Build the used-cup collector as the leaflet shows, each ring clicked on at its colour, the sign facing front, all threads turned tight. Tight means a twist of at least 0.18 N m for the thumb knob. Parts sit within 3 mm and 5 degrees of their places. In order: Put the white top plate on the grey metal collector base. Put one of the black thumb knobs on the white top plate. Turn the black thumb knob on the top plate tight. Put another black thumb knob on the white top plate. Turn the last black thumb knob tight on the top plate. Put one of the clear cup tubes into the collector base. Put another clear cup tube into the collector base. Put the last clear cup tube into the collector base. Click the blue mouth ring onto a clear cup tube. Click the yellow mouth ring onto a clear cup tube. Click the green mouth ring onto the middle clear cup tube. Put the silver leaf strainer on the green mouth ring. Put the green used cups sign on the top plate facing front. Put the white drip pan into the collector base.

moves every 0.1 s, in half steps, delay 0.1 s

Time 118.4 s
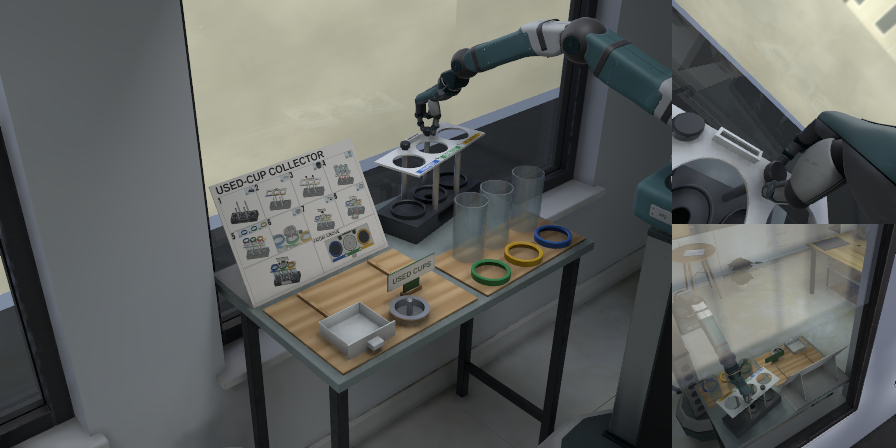C530 R554715747500600500437500577015t515524625i515565626m507544569e628631663

Rt490501500i510499500
Rt486505500i513495500
Rt487507500i511493500
Rt495509500i504492500
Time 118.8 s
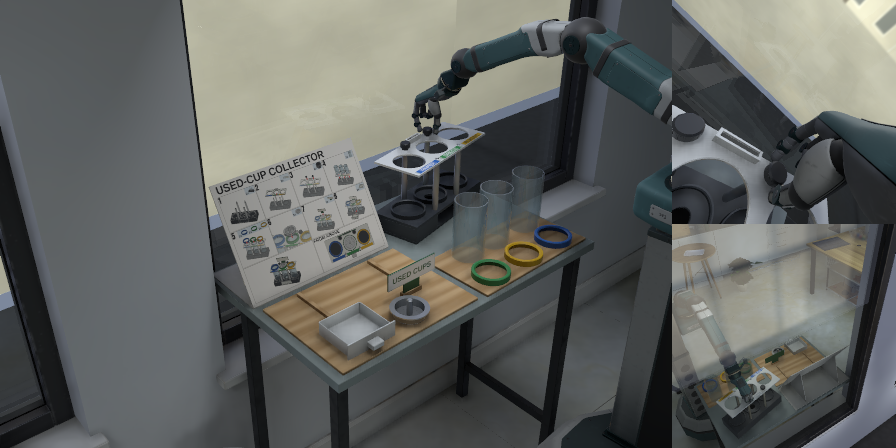C530 R554715747500600500437500577011t501527625i529562625m507544569e628631663

Rt505513499i496488498
Rt512516498i492484495
Rt515510499i493487495
hold
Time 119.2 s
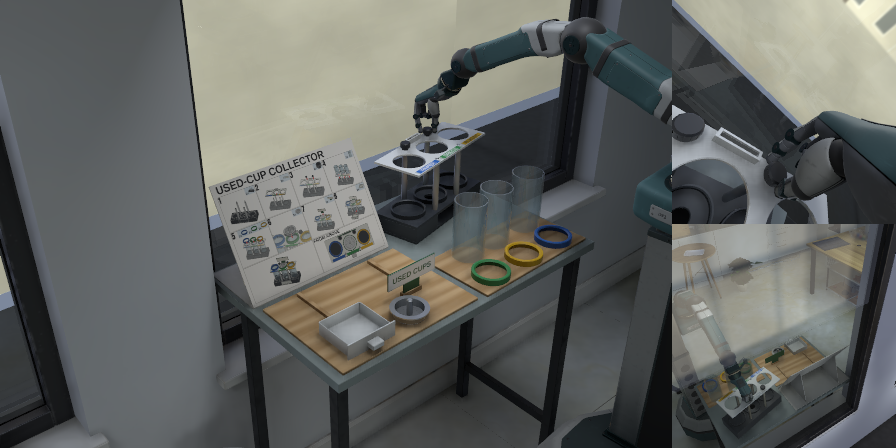C530 R554715747500600500437500577003t502534625i529557626m507544569e628631663

Rt514510498i493487495
Ri493487494
Rt514513496i493486493
Ri494486493
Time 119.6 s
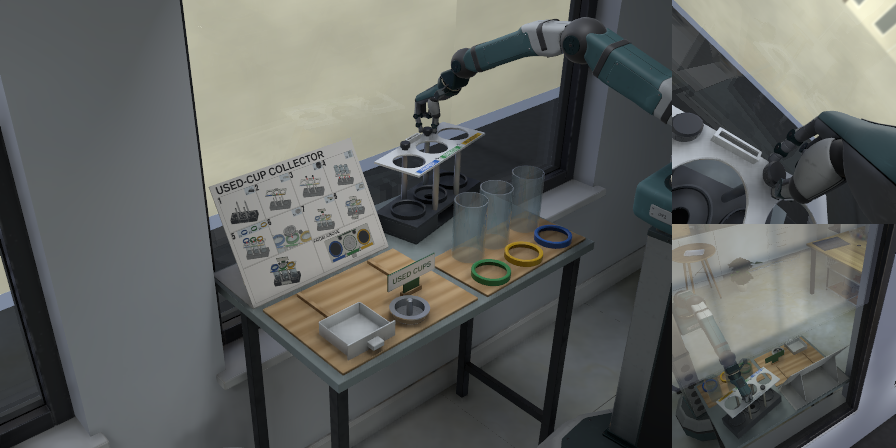C530 R554715747500600500437500577007t506530625i525560626m507544569e628631663

Rt514515495i494485494
hold
Ri497484494
Rt505500500i497500500
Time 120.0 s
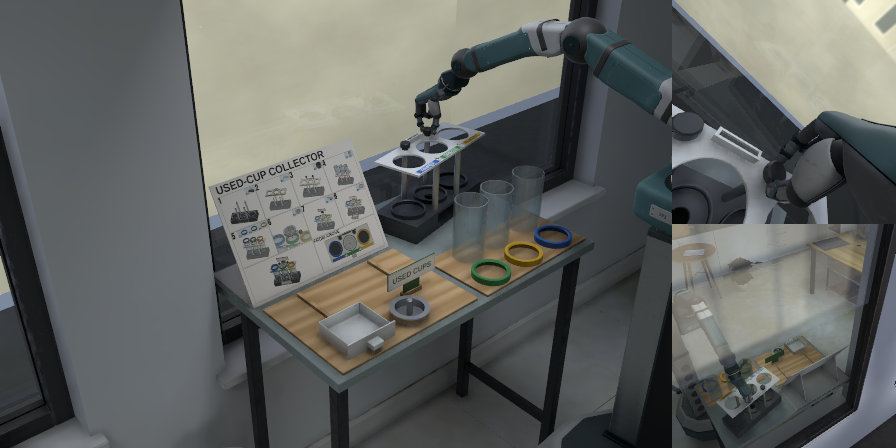C530 R554715747500600500437500577011t512527625i517562626m507544569e628631663

Rt503497500i498503500
Rt502496500i500505500
Rt499497499i502503499
Rt493500499i508500499
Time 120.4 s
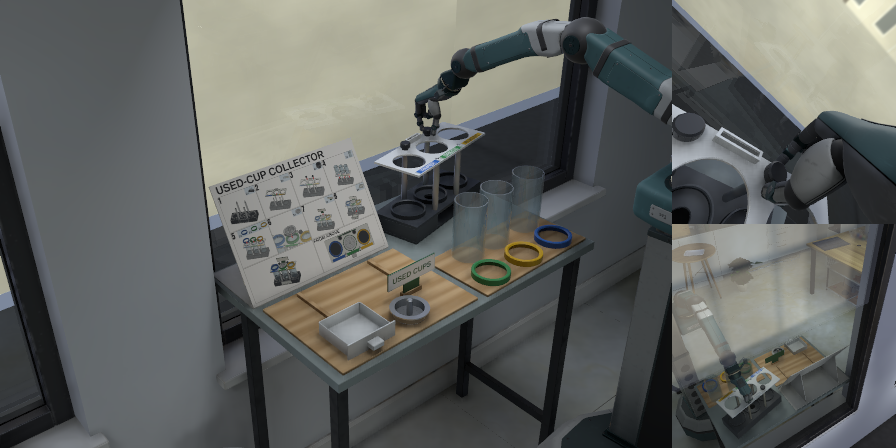C530 R554715747500600500436500577017t515524625i516566626m507544569e628631663

Rt486504500i512496500
Rt486507500i513493500
Rt492508500i508493500
Rt502511499i500490498
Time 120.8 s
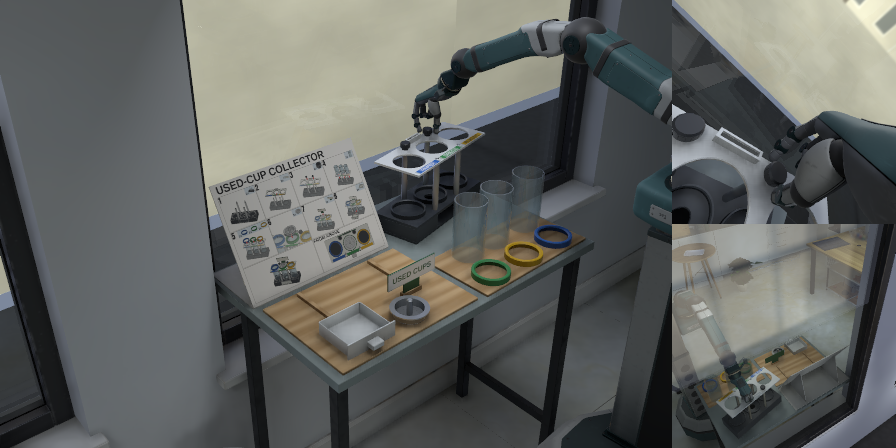C530 R554715747500600500437500577009t500529625i531560625m507544569e628631663

Rt510515498i493486496
Rt512516498i491484495
Rt514510499i493487496
Ri493488495
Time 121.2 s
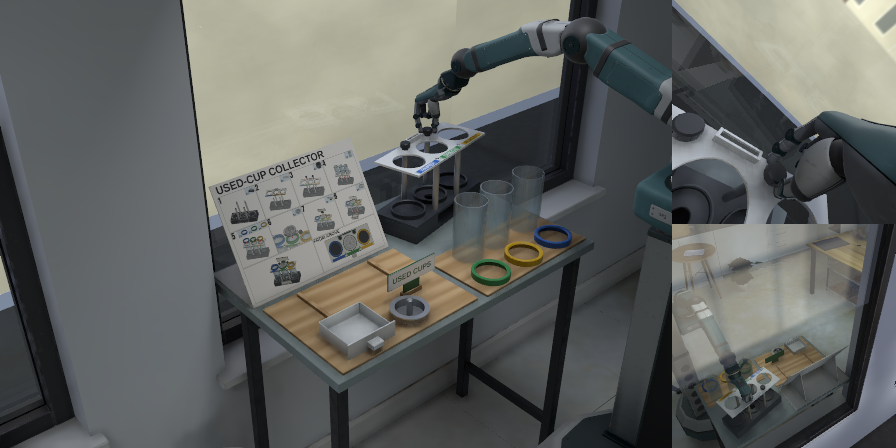C530 R554715747500600500437500577003t503533625i528557626m507544569e628631663

Rt514511497
Rt514512497i493487494
Rt513514496i493486494
Rt513515495
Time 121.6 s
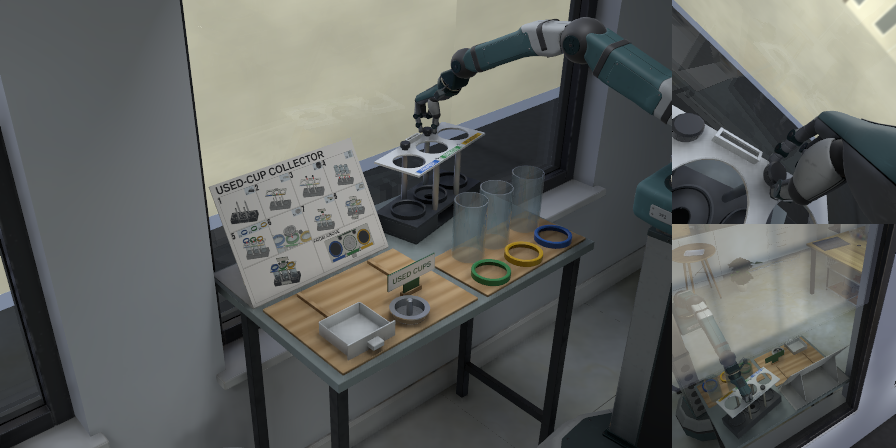C530 R554715747500600500437500577009t507529625i523560626m507544569e628631663

Rt512517494i495485493
Rt511518494
Ri499484494
Rt502499500i499502500
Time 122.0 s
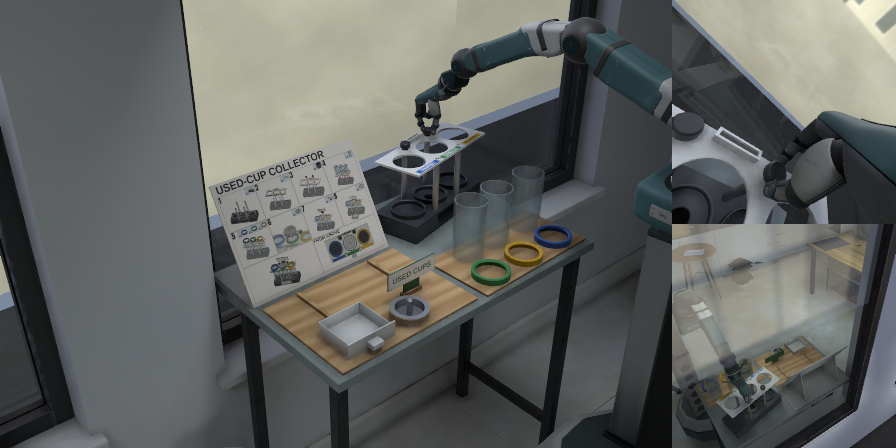C530 R554715747500600500437500577012t515527625i515562625m507544569e628631663

Rt500496500i500505500
Rt499496500i501504500
R500500500t495498500i506502500
Rt489502500i511498500
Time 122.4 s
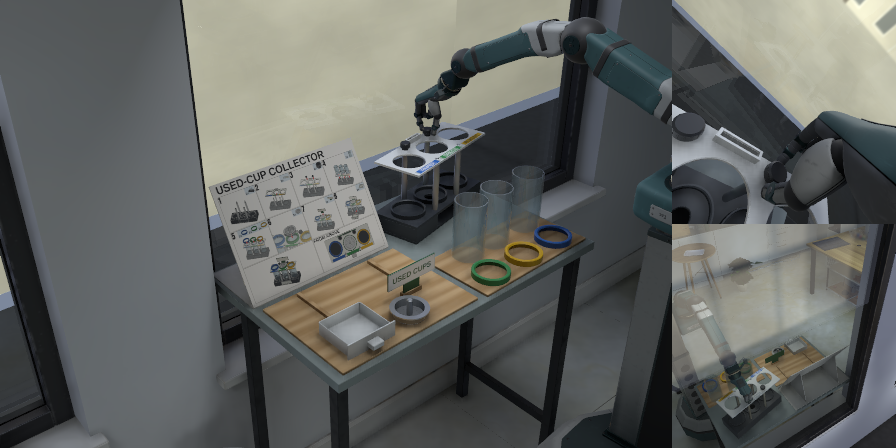C530 R554715747500600500437500577018t514523625i517567625m507544569e628631663

Rt485506500i513494500
Rt489508500i510492500
Rt498510499i503491499
Rt507514499i495487497
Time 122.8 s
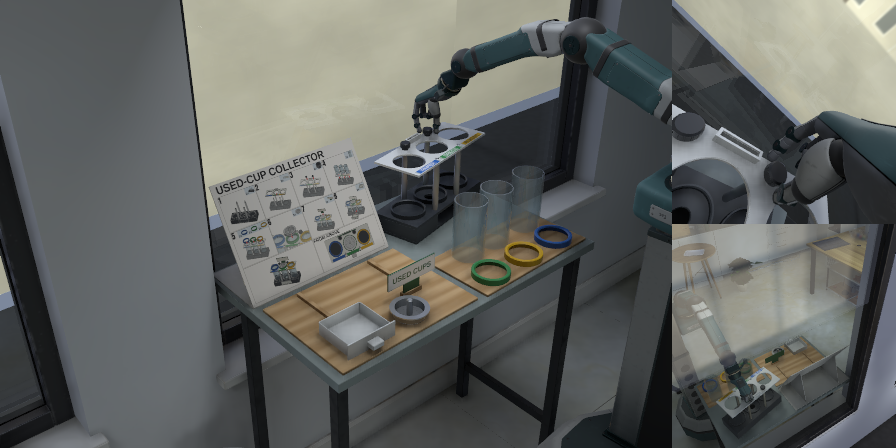C530 R554715747500600500437500577006t500531625i531559625m507544569e628631663

Rt512516498i492484495
Rt514510499i493487495
Ri493488495
Rt514510498
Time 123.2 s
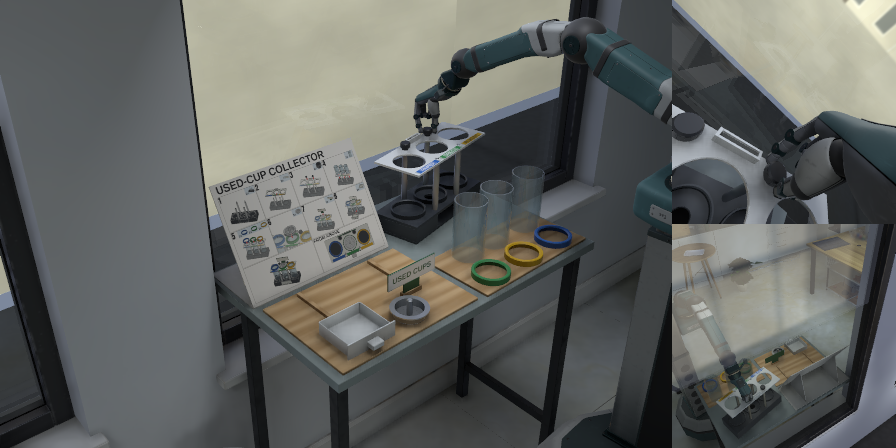C530 R554715747500600500437500577003t503532625i529557626m507544569e628631663

Rt513512497i492487494
Rt514513496
Rt513515495i493486493
Rt513516495
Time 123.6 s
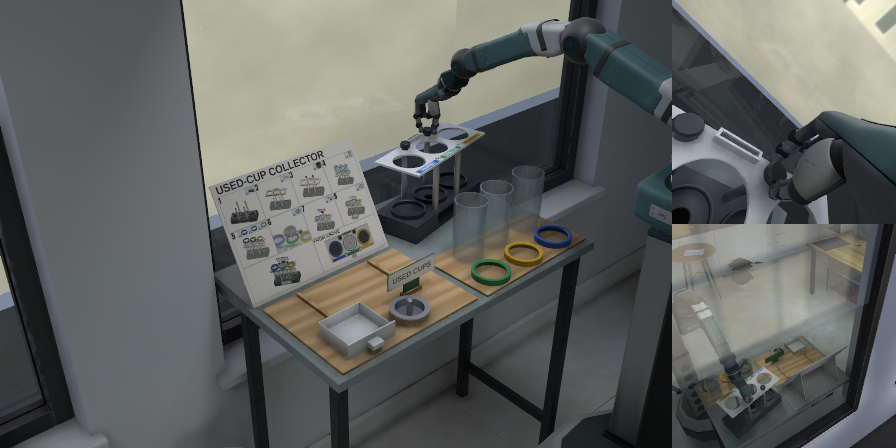C530 R554715747500600500437500577009t508529625i524560626m507544569e628631663

Ri496484494
Rt510519494i498484494
Rt503500499i497501500
Rt501497499i499504500
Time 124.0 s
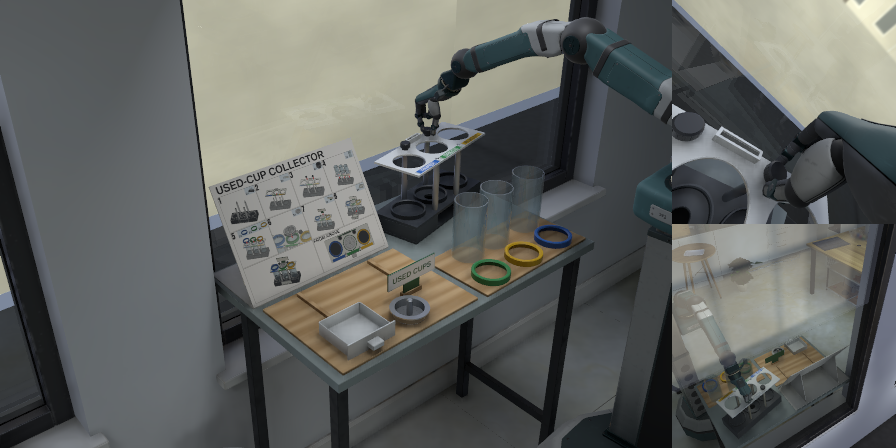C530 R554715747500600500437500577012t515526625i516562626m507544569e628631663

Rt500496500i500504500
Rt497498500i504503500
Rt491501500i509500500
Rt486505500i513496500
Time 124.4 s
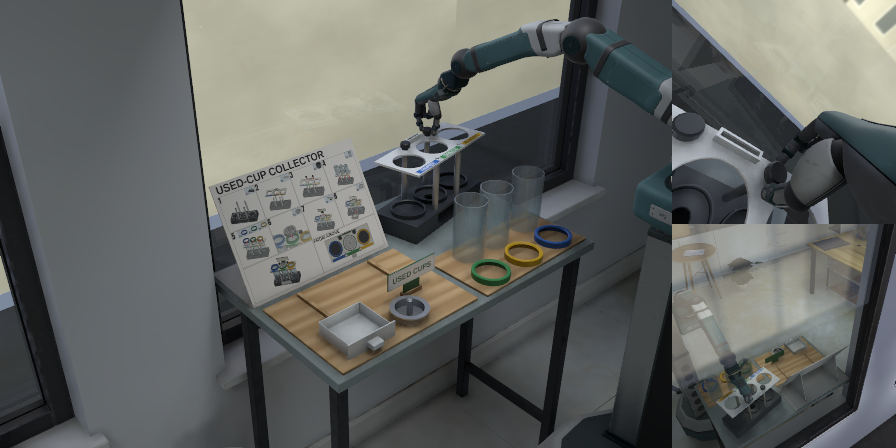C530 R554715747500600500437500577018t511523625i520567626m507544569e628631663

Rt486508500i512493500
Rt494509500i506492499
Rt504512499i498489497
Rt511515498i492485495
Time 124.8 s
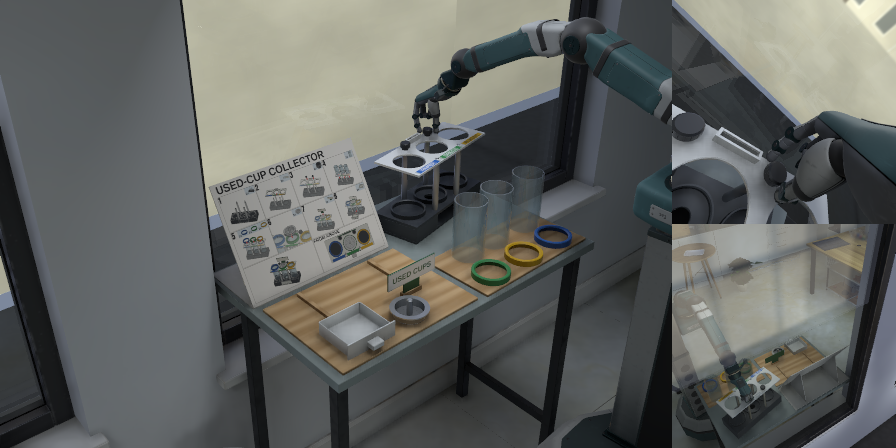C530 R554715747500600500437500577006t500531625i531559625m507544569e628631663

Rt512515498i492484495
Rt514509499i493488496
Rt514510498
Rt514511497i493488494
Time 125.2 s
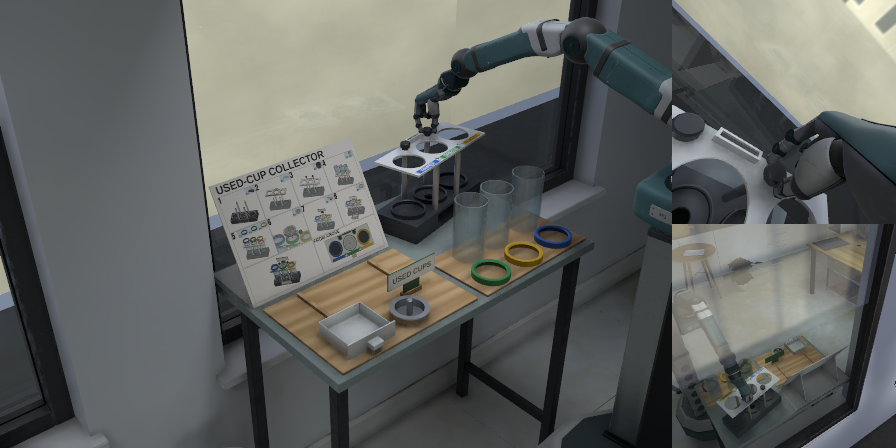C530 R554715747500600500437500577005t504531625i527558626m507544569e628631663

Rt513513496i493487494
Rt514514496
Rt513515495i494486494
Rt512517495
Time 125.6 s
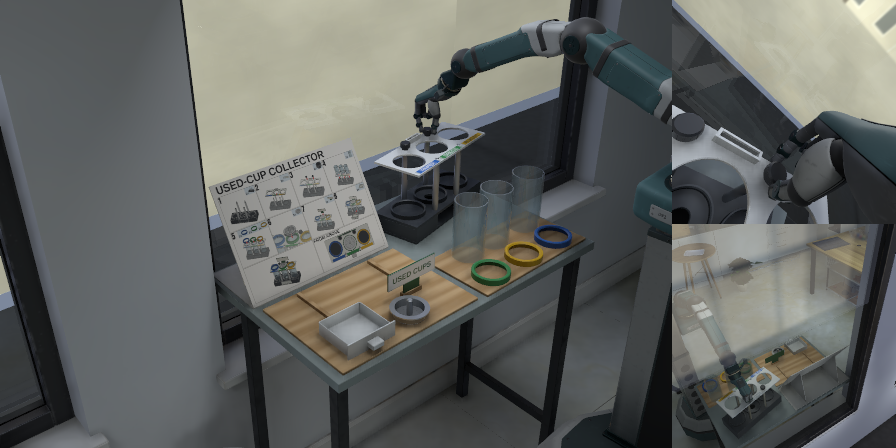C530 R554715747500600500437500577010t509528625i522561626m507544569e628631663

Rt511518494
Ri500484494
Rt502499500i498503500
Rt500496500i498505500
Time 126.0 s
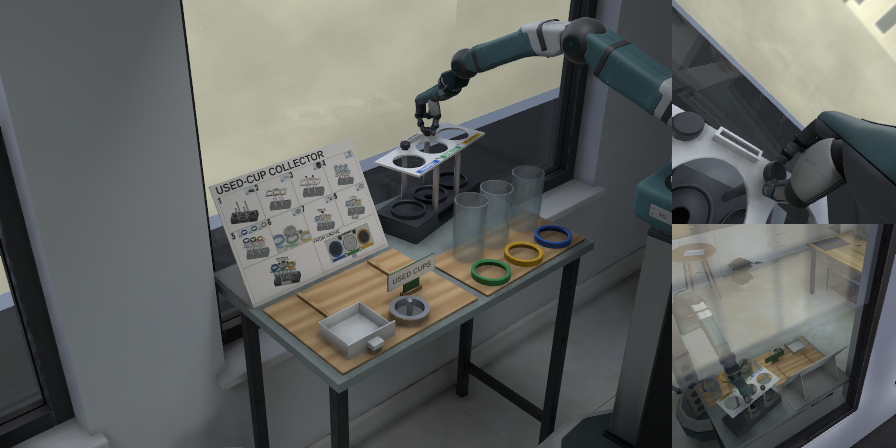C530 R554715747500600500437500577013t515526625i516563626m507545569e628631663

Rt499497500i501504500
Rt493499500i506502500
Rt488503500i512497500
Rt485506500i513494500
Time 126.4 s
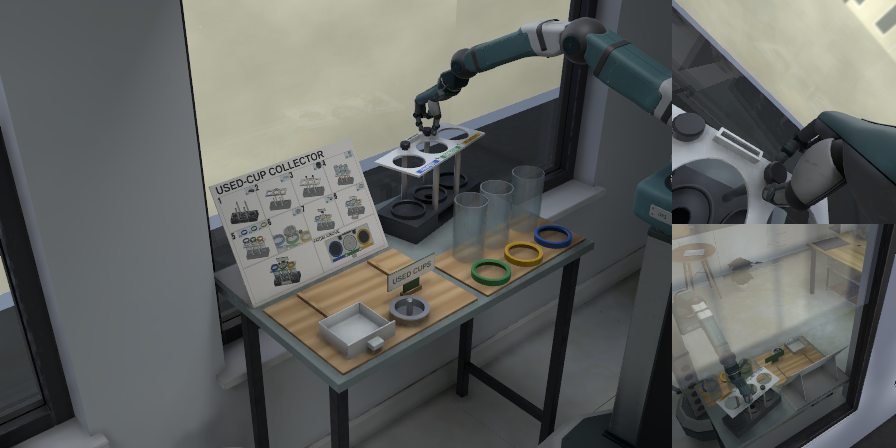C530 R554715747500600500437500577017t508524625i522566626m507544569e628631663

Rt490508499i509492499
Rt500510499i501491498
Rt509514498i494486496
Rt513516498i492484495
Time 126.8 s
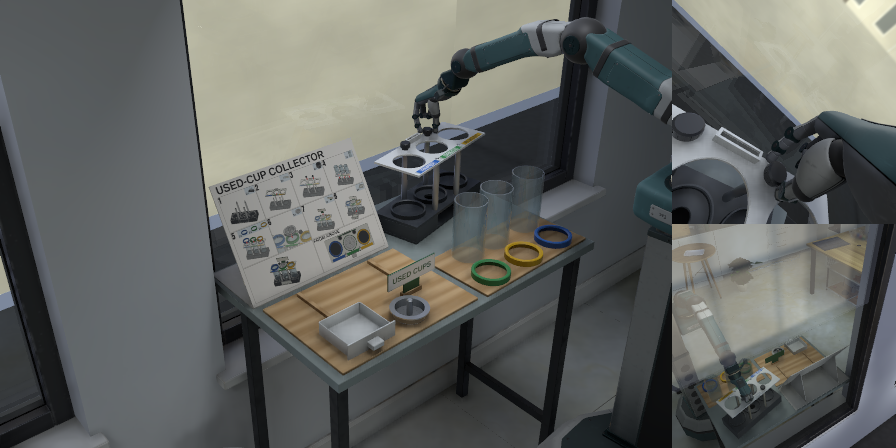C530 R554715747500600500437500577004t501533624i530557625m507544569e628631663

Rt514510499i493488496
Ri493488495
Rt514510498i492488495
Rt514512497i493487494
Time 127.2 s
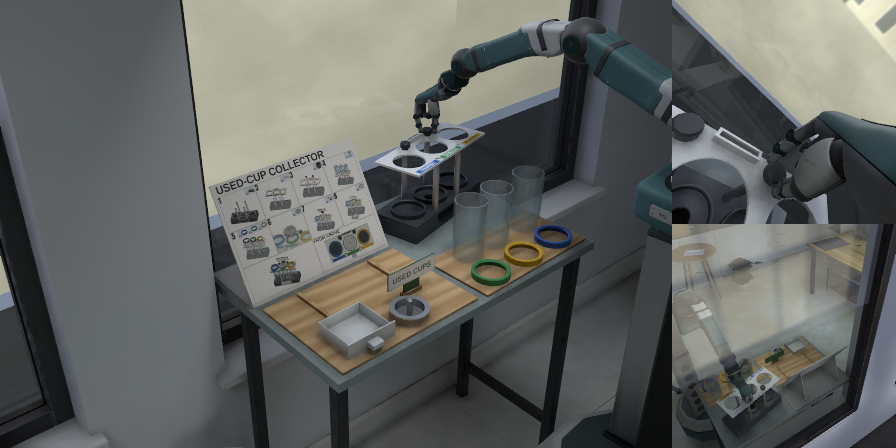C530 R554715747500600500437500577006t505531625i527558626m507544569e628631663

Rt513514496i493486494
Rt513515495i495486494
Rt512517495i495485494
Rt511518494
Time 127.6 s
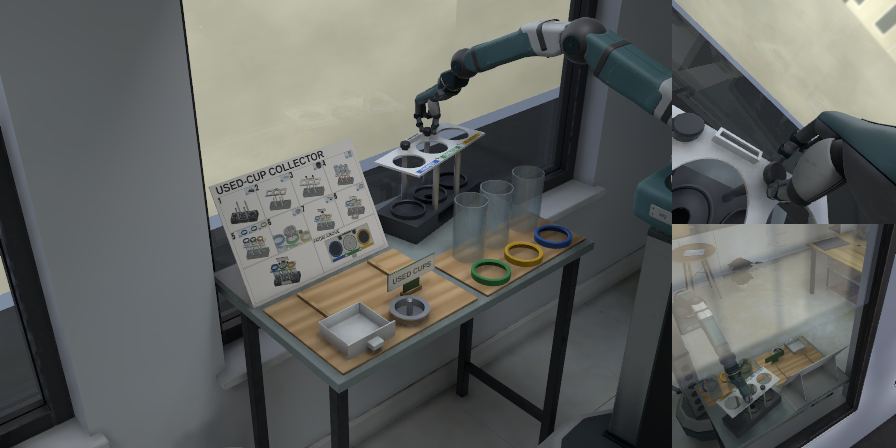C530 R554715747500600500437500577011t511527625i519561626m507544569e628631663

hold
Rt502500499i499501499
Rt500497499i499504499
Rt499496500i500505500
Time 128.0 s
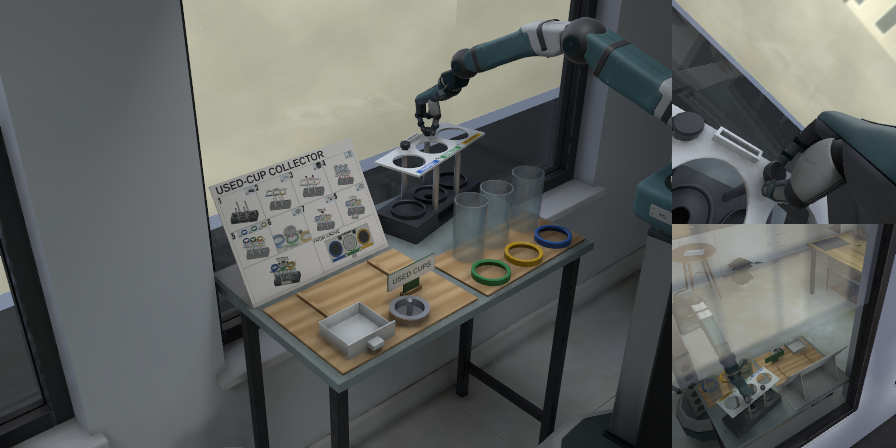C530 R554715747500600500437500577014t515525625i516564625m507545569e628631663

Rt496498500i504503500
Rt490501500i510499500
Rt486506500i514495500
Rt487508500i512493500
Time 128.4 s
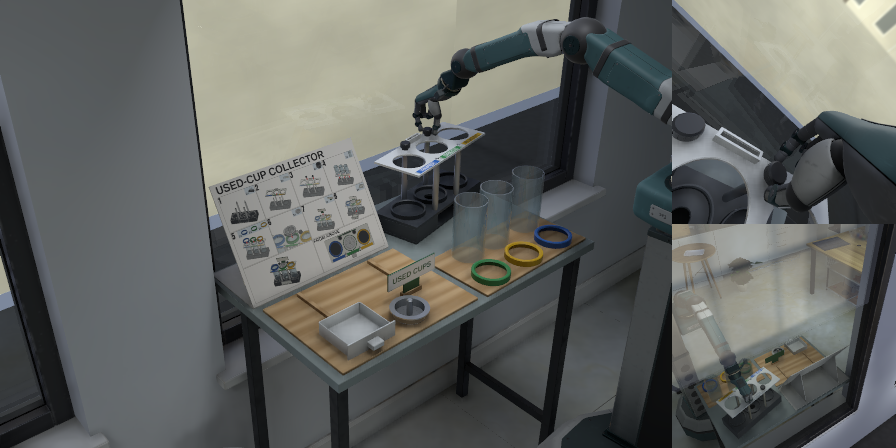C530 R554715747500600500437500577016t508524625i523566625m507544569e628631663

Rt495509500i504492500
Rt505512499i496488497
Rt512516498i491484495
Rt515510499
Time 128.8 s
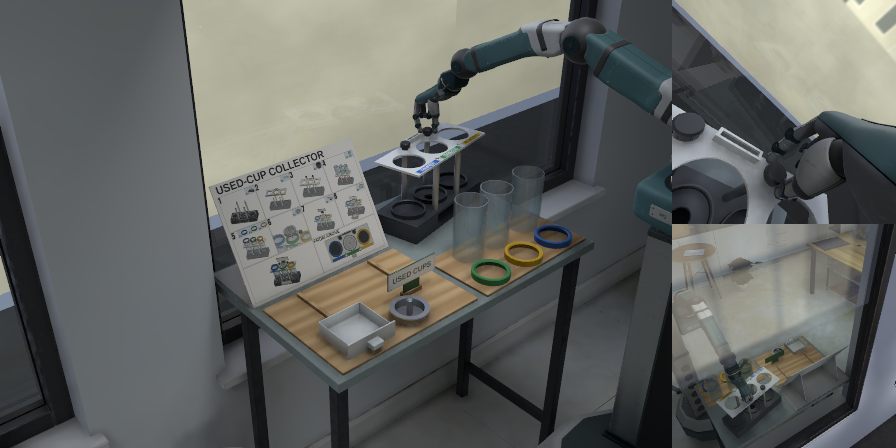C530 R554715747500600500437500577002t501534625i529557625m507544569e628631663

Ri493488496
Rt514510498i494487495
Rt513512497i494487494
Rt513514496i494486494
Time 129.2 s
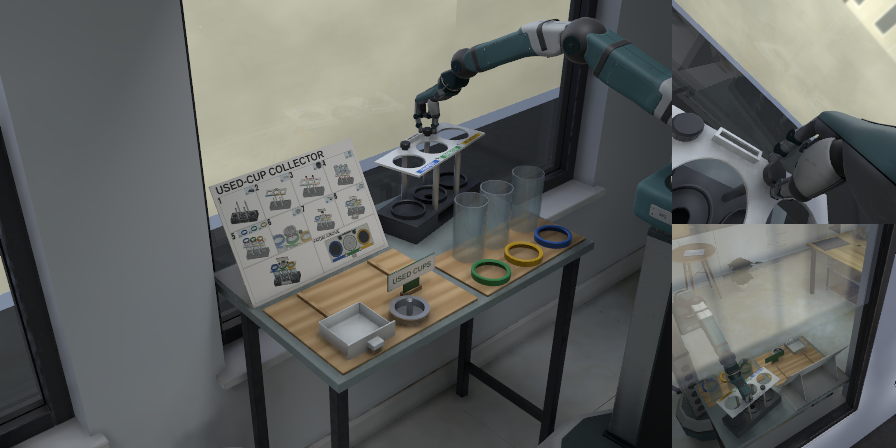C530 R554715747500600500437500577007t506530625i526559626m507544569e628631663

Rt512515495i493486493
Rt512516495
Rt511517494
Ri498484494
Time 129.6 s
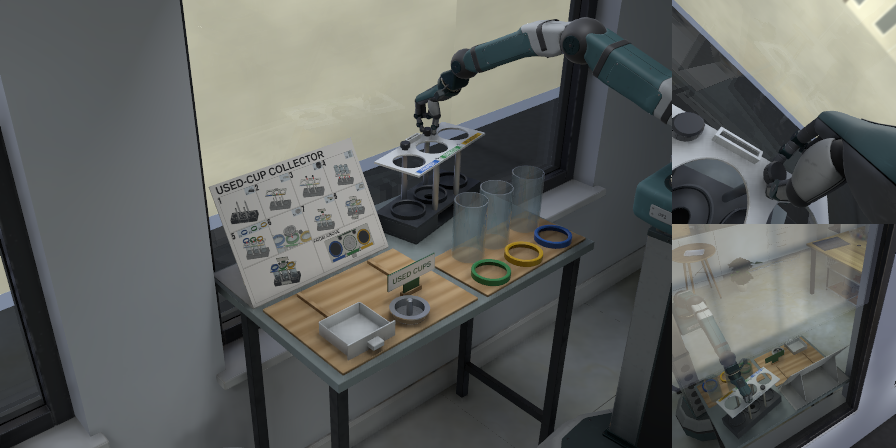C530 R554715747500600500437500577011t512527625i519562625m507544569e628631663

Rt503500499i497501500
Rt502498500i498503500
Rt501496500i500505500
Rt498498500i502503500
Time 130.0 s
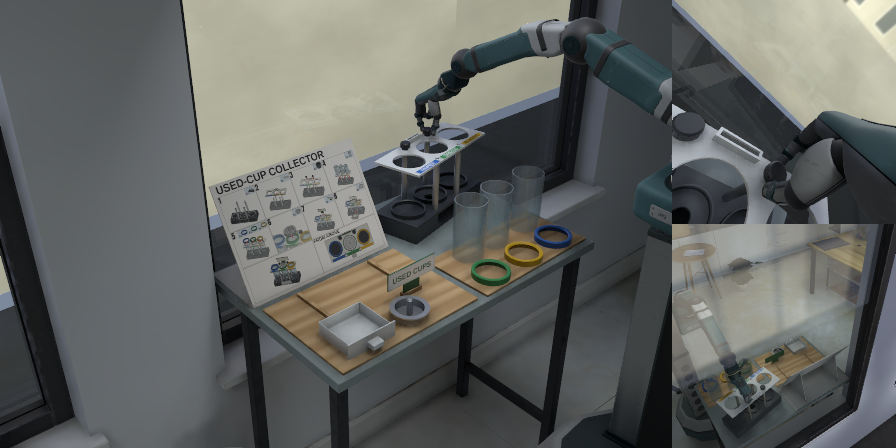C530 R554715747500600500437500577015t515525625i516564626m507545569e628631663

Rt492500500i508501500
Rt486504500i512496500
Rt486507500i513493500
Rt492508500i508492500
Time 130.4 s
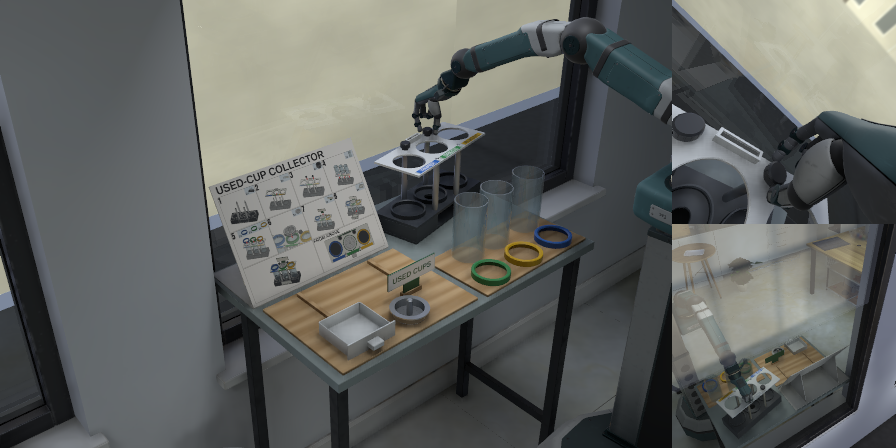C530 R554715747500600500437500577013t502526625i528563626m507544569e628631663

Rt502511499i500490498
Rt510515498i493486495
Rt513515497i491484494
R500500500t514509499i492487496
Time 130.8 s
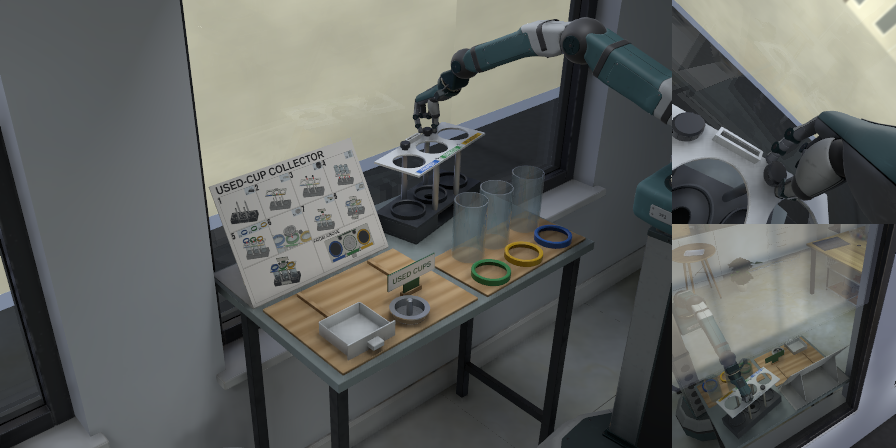C530 R554715747500600500437500577002t501534624i529557625m507544569e628631663

Rt514509499
Rt514511498i493487494
Rt513513497i493487494
Rt513514495i493486493
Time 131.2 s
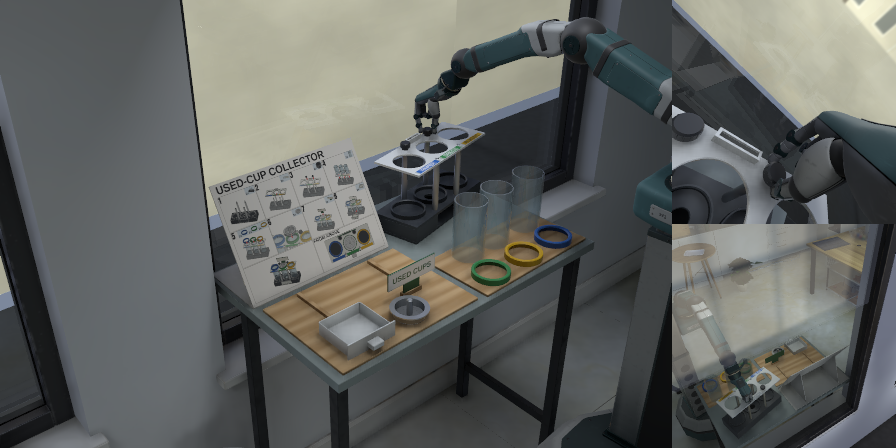C530 R554715747500600500437500577007t505530625i526559626m507544569e628631663

Rt513516495
Rt512517494i496485493
Ri497484494
Rt509519494
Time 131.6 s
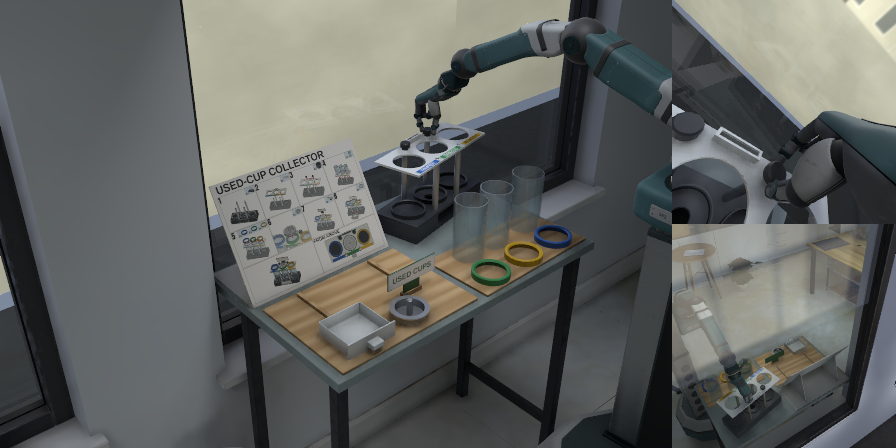C530 R554715747500600500437500577011t514527625i517562625m507544569e628631663

Rt502499500i498502500
Rt500496500i500505500
Rt498496500
Rt494498500i505502500
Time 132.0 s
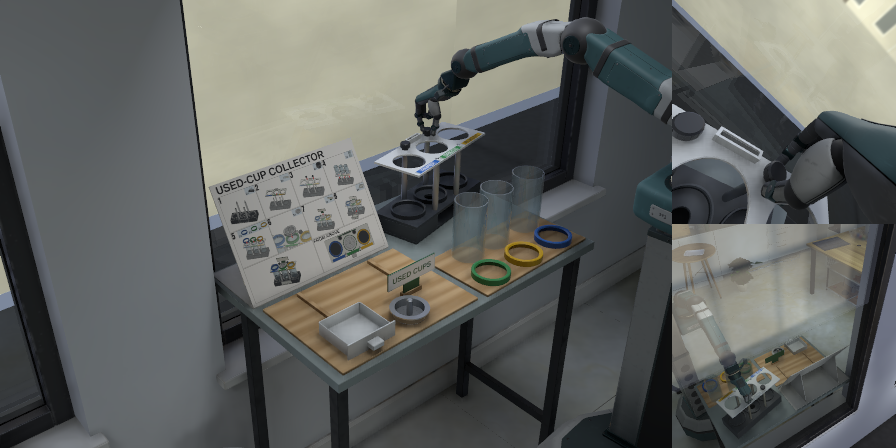C530 R554715747500600500437500577017t515524625i516566625m507545569e628631663

Rt488502500i511498500
Rt486506500i514494500
Rt489508500i511493500
Rt498510499i503491499
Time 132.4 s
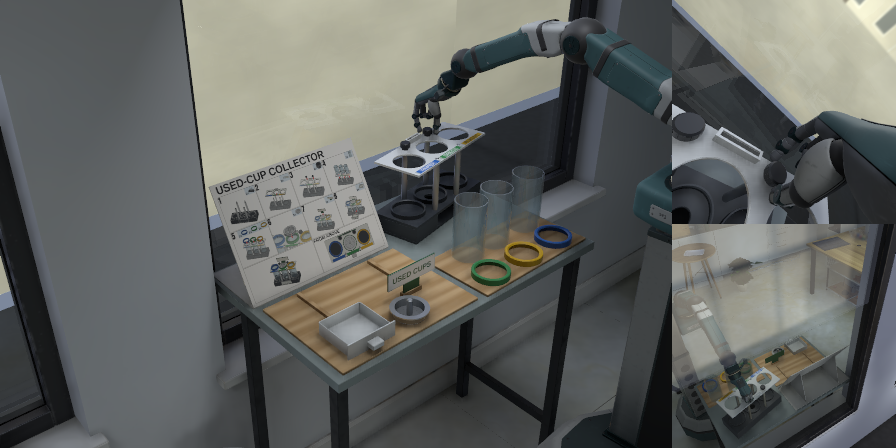C530 R554715747500600500437500577011t500528625i530562626m507544569e628631663

Rt507514499i495487497
Rt512516498i491484495
Rt514510499i492487496
Ri493488495
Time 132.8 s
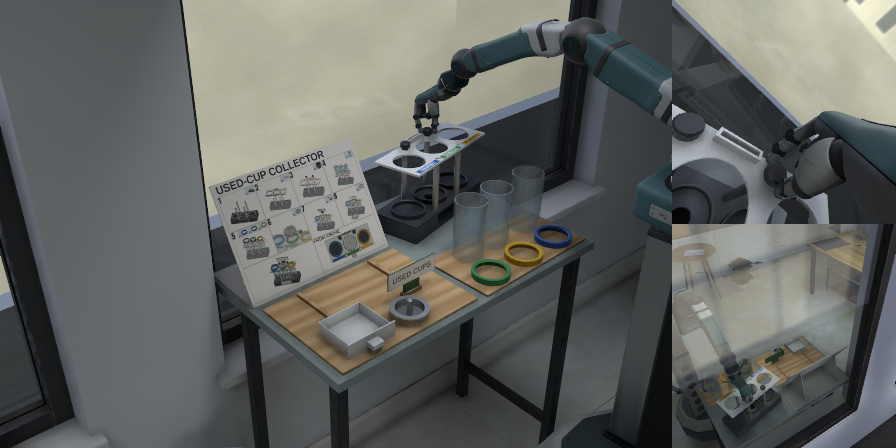C530 R554715747500600500437500577003t502533625i528557626m507544569e628631663

Rt514511497
Rt513513497i494487494
Rt513514496i494486494
Rt513515495i494486493
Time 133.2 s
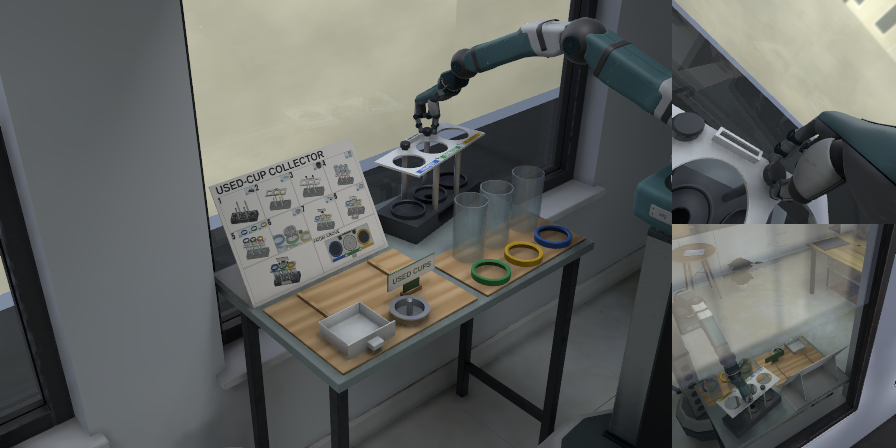C530 R554715747500600500437500577008t507529625i524560626m507544569e628631663

Ri494485493
Rt511517494
Ri498484494
Rt502500499i498501500
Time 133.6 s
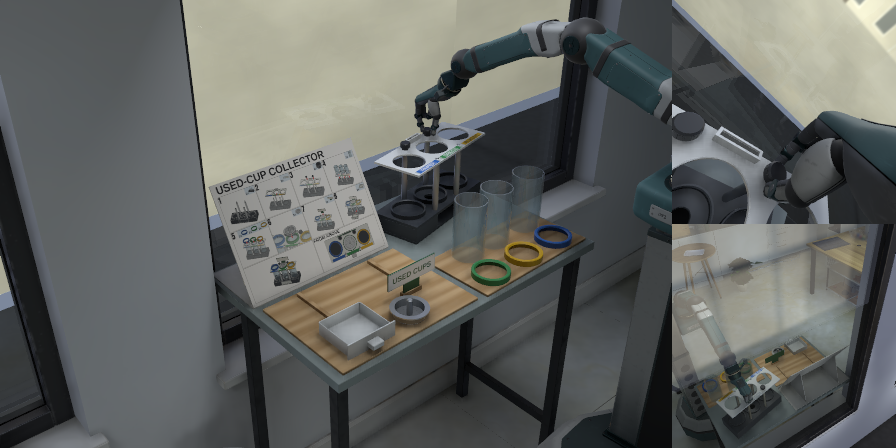C530 R554715747500600500437500577012t515527625i516562625m507544569e628631663

Rt500497500i499504500
Rt500496500i500505500
Rt497498500i503503500
Rt491501500i509500500
